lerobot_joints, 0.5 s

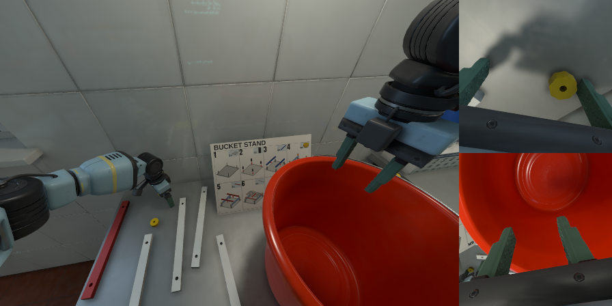R joints 135 53 -80 121 -64 106 135, 372 -232 404, 0 0 -100, -89 -46 0, 52. L joints 98 35 -103 65 88 -66 -12, 586 295 14, 0 0 -100, 69 72 0, 108. Torso joints 442. Base. Head 0 40. Camera 179 0 614, 77 0 -64, 0 -100 0
{"right_j1.pos": 134.6, "right_j2.pos": 53.5, "right_j3.pos": -80.4, "right_j4.pos": 120.7, "right_j5.pos": -63.9, "right_j6.pos": 105.8, "right_j7.pos": 134.7, "right_grip.pos": 47, "left_j1.pos": 98.3, "left_j2.pos": 34.8, "left_j3.pos": -103.3, "left_j4.pos": 65.0, "left_j5.pos": 88.0, "left_j6.pos": -65.7, "left_j7.pos": -11.8, "left_grip.pos": 98, "t1.pos": 441.6, "forward.pos": 0.0, "left.pos": 0.0, "turn_left.pos": 0.0, "pan.pos": 0.1, "tilt.pos": 39.9}

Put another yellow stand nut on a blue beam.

{"right_j1.pos": 134.6, "right_j2.pos": 53.5, "right_j3.pos": -80.4, "right_j4.pos": 120.7, "right_j5.pos": -63.9, "right_j6.pos": 105.8, "right_j7.pos": 134.7, "right_grip.pos": 47, "left_j1.pos": 98.4, "left_j2.pos": 34.8, "left_j3.pos": -103.3, "left_j4.pos": 65.1, "left_j5.pos": 88.0, "left_j6.pos": -65.7, "left_j7.pos": -11.7, "left_grip.pos": 48, "t1.pos": 441.7, "forward.pos": -0.1, "left.pos": -0.2, "turn_left.pos": 0.0, "pan.pos": 0.1, "tilt.pos": 39.9}
